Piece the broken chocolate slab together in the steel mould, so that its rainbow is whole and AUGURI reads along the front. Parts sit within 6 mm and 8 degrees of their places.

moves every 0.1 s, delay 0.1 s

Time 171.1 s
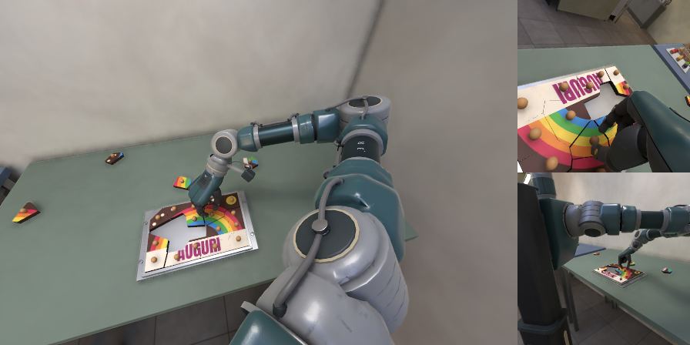C549 R464631327499600498428498431007t515532625i516564625m507545564r490542557l478541552e557562342 E445549

R469488530501501500500t500497500m500498505e473507510
R460494540m500498504e461514512
R457498544501501499500m500499504r500500503l500500502e456516511
R457500544l500500502e450513510
R458500542501501500500e449511507
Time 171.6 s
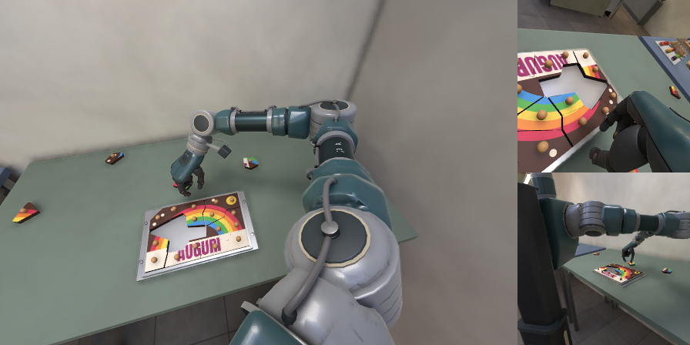C549 R446627345500600498427499432013t515526625i515567626m507542571r490540564l478540558e543567346 E445549

R464504536501502500500m500501502r500500501l501499502
R471508529
R481511519
R489511510m499501501
R496507503
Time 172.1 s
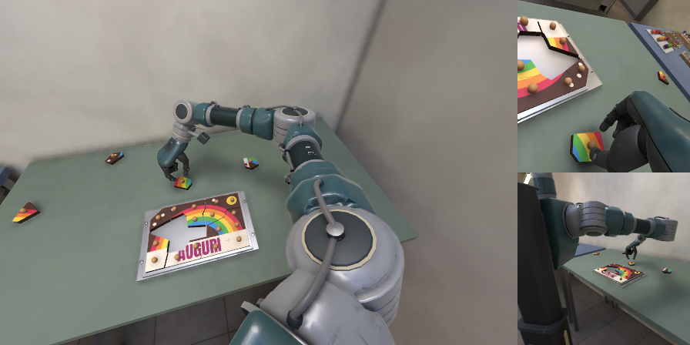C549 R431631361500600499426499433014t515526625i515567626m507543573r490540566l479539560e522572348 E445549

hold
R501500499
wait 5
R501499499
hold
hold
hold
R501504498
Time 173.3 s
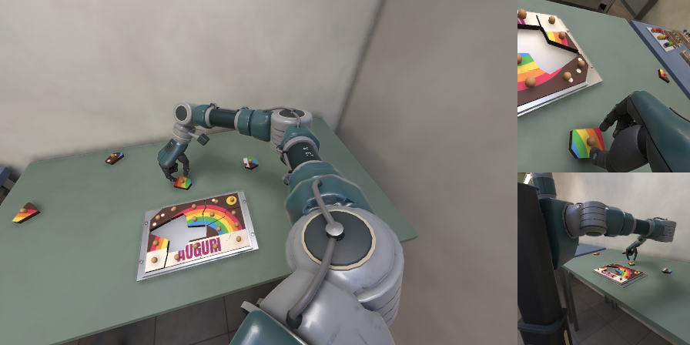C549 R430632362500600499426500433014t515526625i515567626m506543574r490540566l479539560e520573347 E445549

R501509497t500504500i500496500
R501511498t500506500i500494500
R500509498t500506500
R500506498t500506500i501494500
R500504498t500505500i501494500
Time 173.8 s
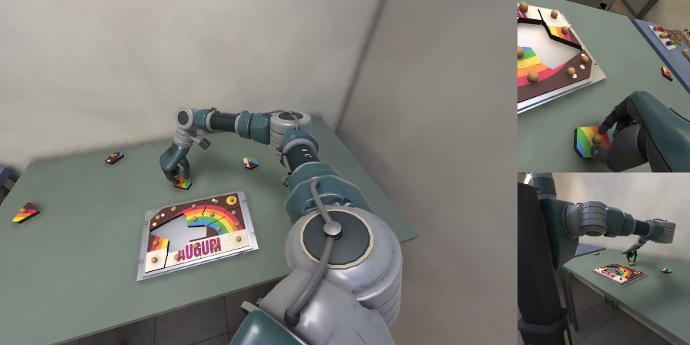C549 R431637361500600499426500433006t515532625i515562626m506543574r490540566l479539560e520574347 E445549

R500501499t500505500
Rt500503499i500496499l500500499
Rt501507497i501493497m500500497r500501498l500500498
Rr500500497l501500497
Rt501510497i502491497m500500497
Ri501491498m500500497r500500497l501500497
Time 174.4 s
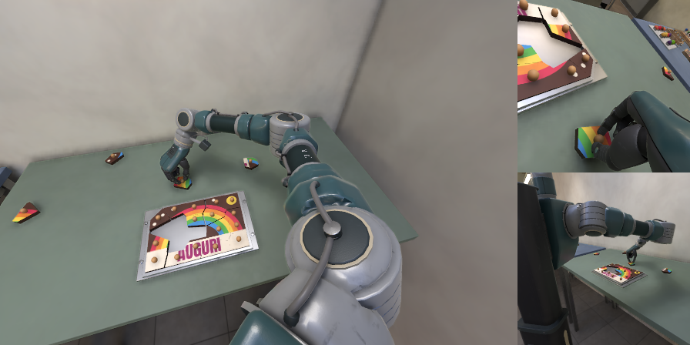C549 R431637361500600499426500433002t515534624i516558625m506544572r491541564l479539558e519575347 E445549

Rm500500497r500500497
R501494497500501500500
R501485495500502500500m500500497r499500497l500500498
R502475486500507500500
R505468472501516500500
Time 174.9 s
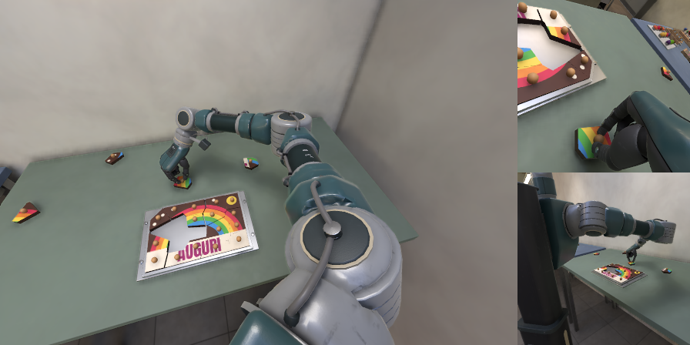C549 R431635361500600499425500434002t515534624i516558626m506544568r491540560l479539555e521574347 E445549

R509472458500524500500t501509498m500500497r500501499l500501499e540479502
R510483449500528500500e540482499
R510494445499530500500
R508499446499529501500m500501499r500501499l500501499
R508500449499528501500
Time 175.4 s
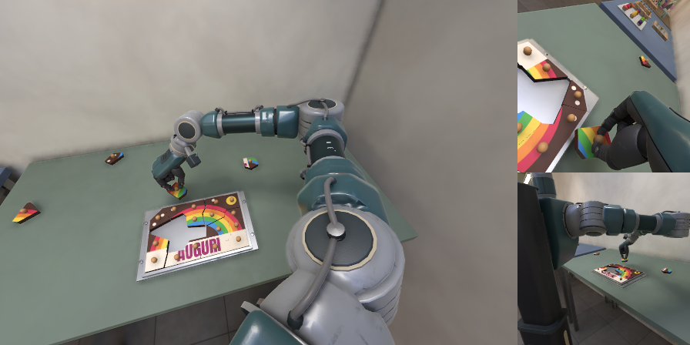C549 R434625341501600500405501468002t515534625i516558626m506544565r490541558l479540553e537566348 E445549

R508504454499526501500e509507497
R507509459499523500500e501515497
R504514471499516501500e499514498
R502515484500509501500
R501512494500504500500
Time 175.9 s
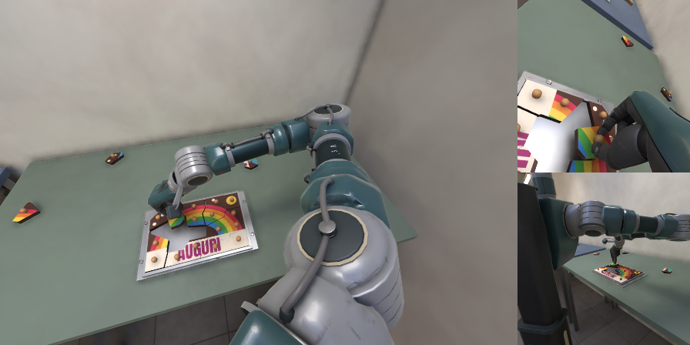C549 R438628320499600499400499508003t515534625i516558626m506545564r490541558l478541552e541570347 E445549

hold
hold
hold
R501500499500500501500
R501501500500501503500
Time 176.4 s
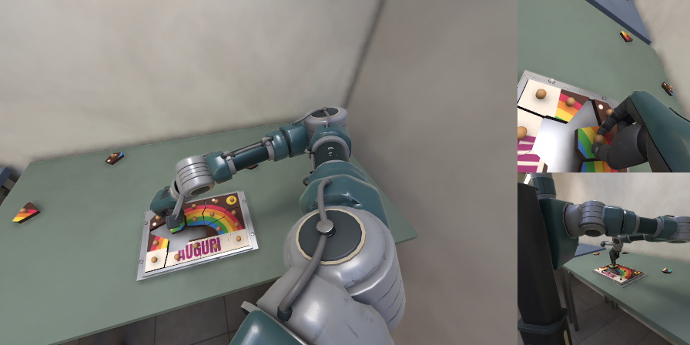C549 R439631319499600499401499511003t515534625i516558626m506545564r490541558l478541552e540571346 E445549

R501503500500502503500
R500504499
R500505498
R500505498
R500505499
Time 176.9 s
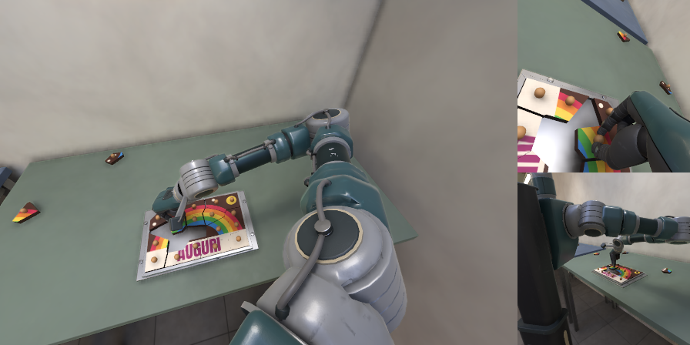C549 R439633319496600498401496513003t515534625i516558626m506545564r490541558l478541552e542572346 E445549

R501505501501501501500
R501504501
R502502502
R502501502
hold
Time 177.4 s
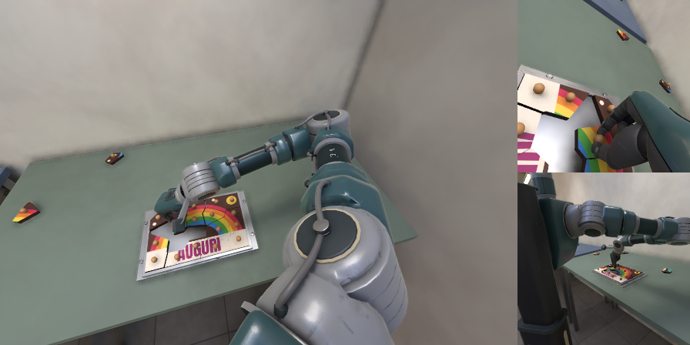C549 R439635320495600499401495514002t515534625i516558626m506545564r490541558l478541552e542572346 E445549

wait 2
Rt501505498i501494498
R500500499t500501500i500499500
R500499499t500499500i500501500
R500498499t500498500i500502500
R501495499t500498500i500502500
R501490499500501500500t500498500i500503500
R503485501t500494500i499507500m500500502r500500502l500500502
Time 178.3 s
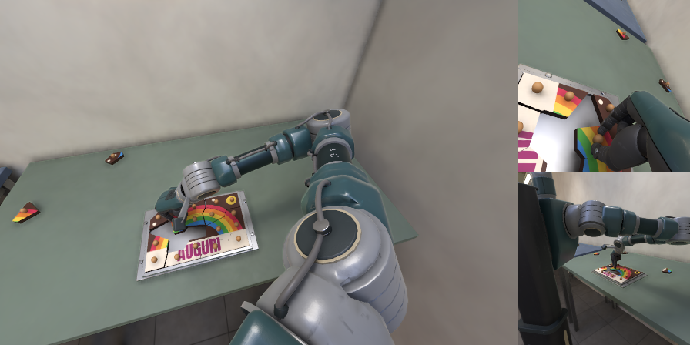C549 R439634321495600499401495514006t515532625i516560626m506545564r490541558l478541552e543572346 E445549

R506482506500503500500i499507499r500500504l500499504
R516484518500508499500m500498505r500499503l500499503
R526488531500514499500m500499504
R534493541500518499500r500500502l500500502
R538497545500519499500m500499504r500500502
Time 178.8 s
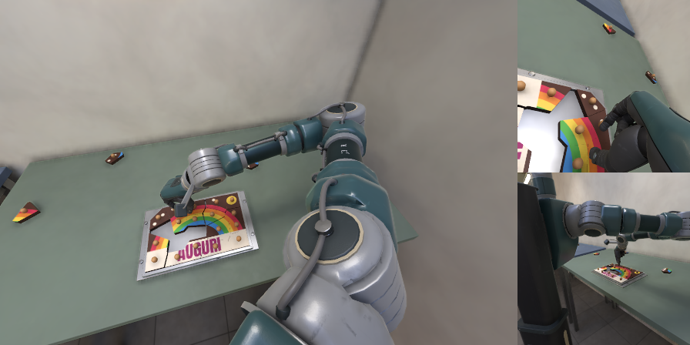C549 R445627328496600499403496525014t515526625i515568625m506543568r490541561l478540556e550566345 E445549

R539500547500520499500i500499500m500499504
R538500548500520499500r500500502l501500502
R539500548500520499500r500500502
R539499548500520499500m500501502
R539499547500521499500r500500502l500499501
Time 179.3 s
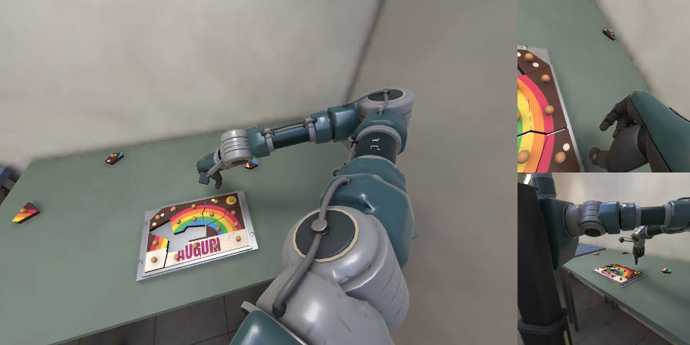C549 R464627353497600500418498557014t515526625i515568625m506542573r490541564l479540558e566555338 E445549

R539499547500520499500
R538500547500520499500
R537501545500519499500
R532505538500517499500
R526508531500513499500
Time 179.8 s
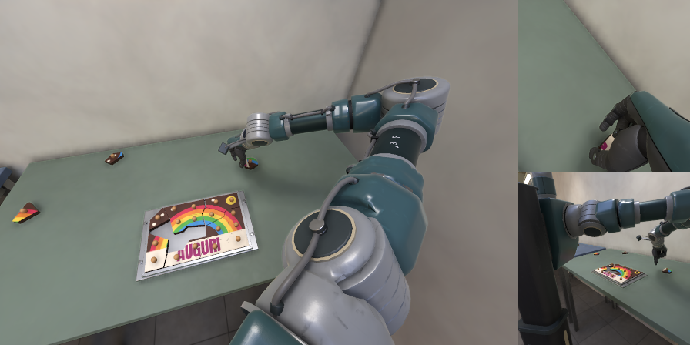C549 R483627378499600500442499582014t515526625i515568625m506543574r490541566l478539560e572549334 E445549

R516511520500509499500
R509511511500505500500
R504507503
R502502500
hold
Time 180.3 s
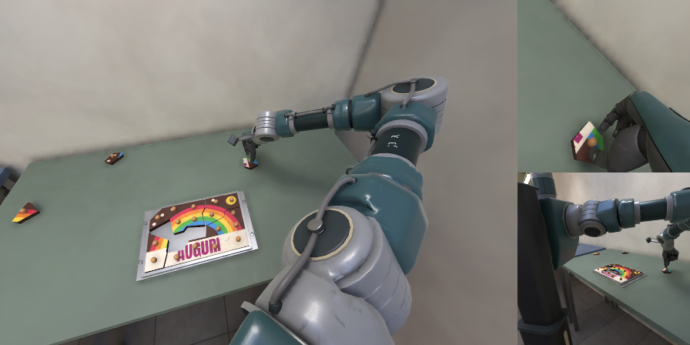C549 R491632388499600499454501589014t515526625i515568625m506543574r490541566l478539560e572549334 E445549

hold
R499505499
R499510499501500499500t500504500i500497500
R500512498t500506500i500495500
R500509498t500506500i500495500
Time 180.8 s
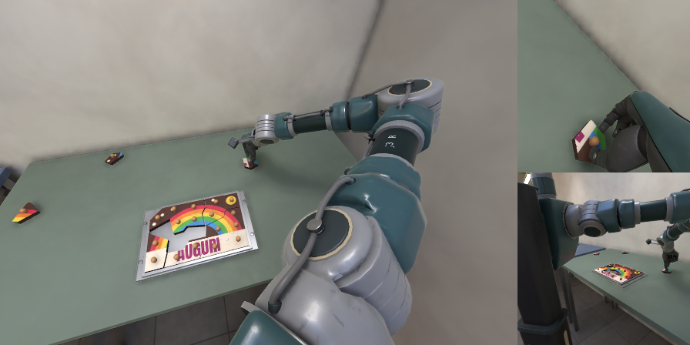C549 R491635388500600500455500589012t515528625i515566626m506543574r490541566l478539560e571550334 E445549

R500506498t500506500i500495500
R500503498t500506500i501495500
Rt500505500i501494500
R501500499t500502499i500498499
Rt500506498i500494498m500500499r500500499l501500499
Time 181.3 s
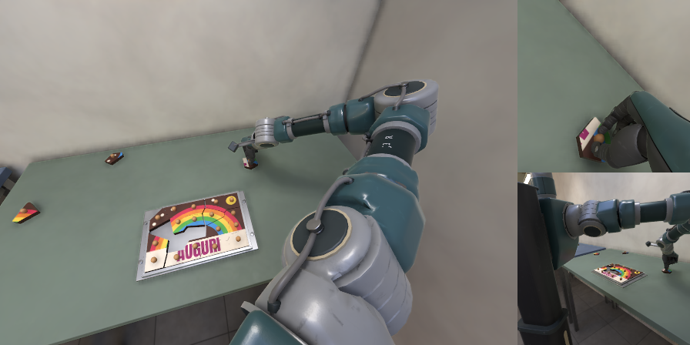C549 R491637388500600500455500589003t515534625i516561626m506543574r490541566l478539560e570551335 E445549

Rt501508497i501493497m500500497r500500497l501500497
Ri501492498
Ri501493498m500500497r500500497
Rm500500497r500500497l501500497
R499494498m500500497
R498485496500499500500m500500497r500500497
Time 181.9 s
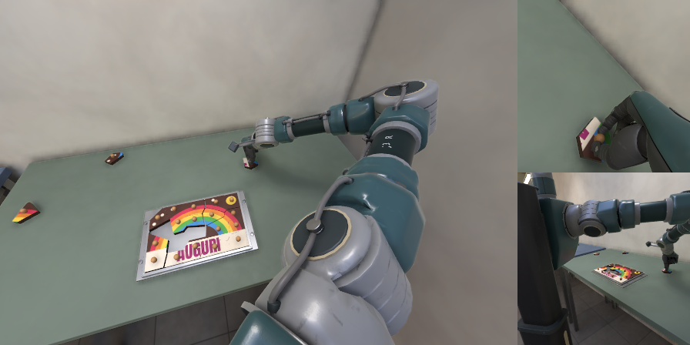C549 R491637388500600500454500589001t515535624i516560625m506544571r490541563l479539557e570551335 E445549

R493474488500494500500m500500497r500500497l500501498
R486467474500487500500
R477471461500479500500m500500497r499501498e510494493
R471483451500474500500
R468494447500471500500m500501498l500501499
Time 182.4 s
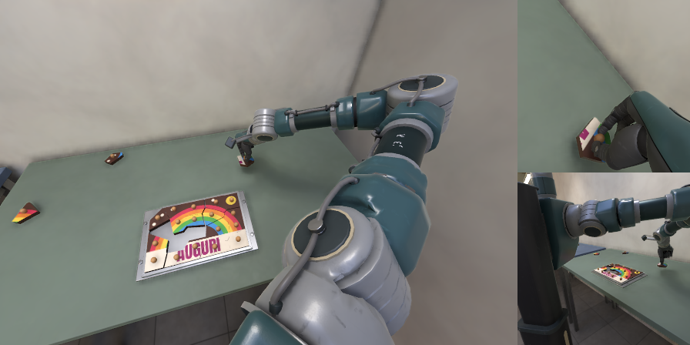C549 R486626379500600500441500580002t515535624i516560625m507544567r490541558l479540553e574548332 E445549

R467500444499470500500
R467500444499470501500
R467500445500470501500
R467500445500470500500
R467500445500470500500
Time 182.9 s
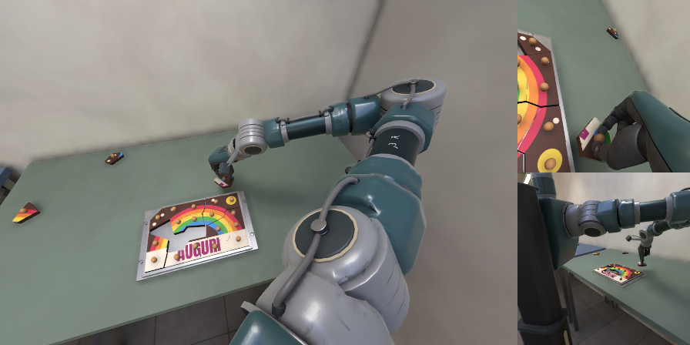C549 R470625352500600500409500540002t515535624i516560625m507545565r490541558l479541552e571551335 E445549

R467499445499470500500
R467499445499470500500
R467499445500470500500
R468500445500470501500e461524514
R471503450500473501500e460520512
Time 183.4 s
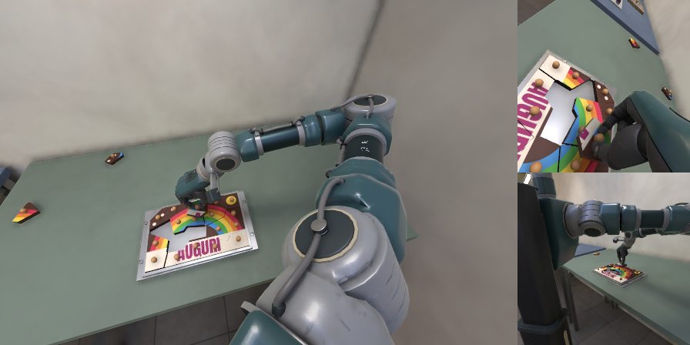C549 R453625325500600500401500489002t515535624i516560625m507545565r490541558l479541552e557562342 E445549

R475508458500477500500
R483513470500484500500
R491516483500491500500
R497513493
R500507497
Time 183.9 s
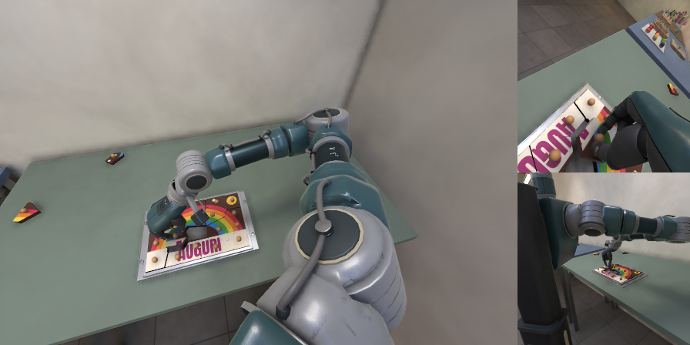C549 R443630306500600500411500455002t515535624i516560625m507545565r490541558l479541552e541572346 E445549

hold
hold
hold
R500500499499500501500
R500500498499499502500
R501502498499499502500
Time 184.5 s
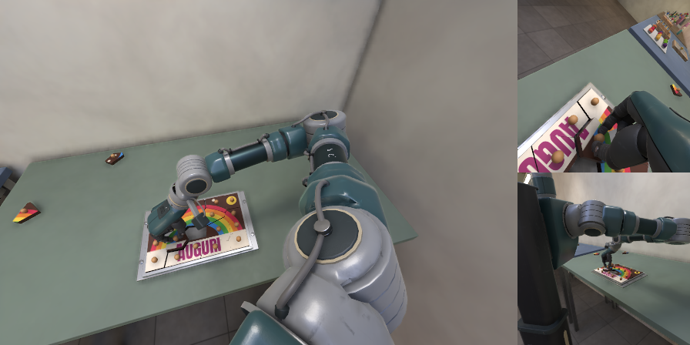C549 R443632306499600499411499455002t515535624i516560625m507545565r490541558l479541552e540573346 E445549

R501504498
R501505499
R500505498
R500505498
R500505497
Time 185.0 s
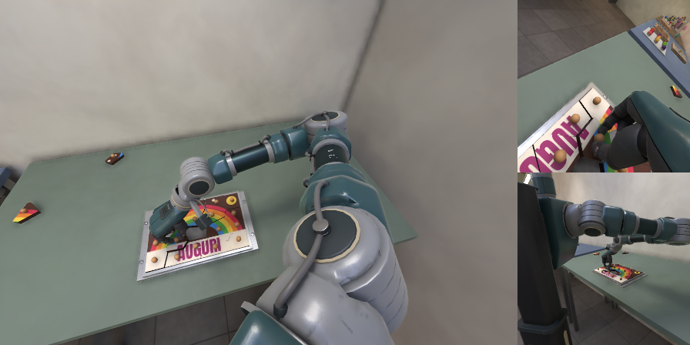C549 R443633306497600498411497454002t515535624i516560625m507545565r490541558l479541552e541573346 E445549

R500504498
R500502497
hold
hold
hold
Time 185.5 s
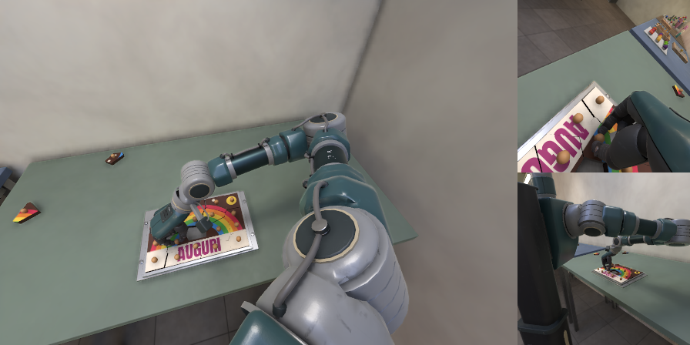C549 R443635305498600498411497454002t515535624i516560625m507545565r490541558l479541552e540574346 E445549

Rt500503499i500496499
Rt501500500i500499500
R500498499t500499500i500501500
R500497499t500499500i500502500
R500494499t500498500i500503500
R500491498t500497500i500503500
